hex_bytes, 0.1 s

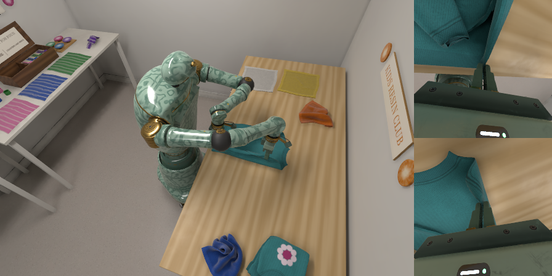R 230 1031 637, -11 97 -22, -42 -24 -88, 5. L -31 1035 733, -8 97 -23, -32 -24 -92, 4. Base. Camera 1894, -7 80 60, 100 8 0

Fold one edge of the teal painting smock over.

7FF7D381A7D8801801EFD7FD7CF81F7B07FE7FFF18800800800
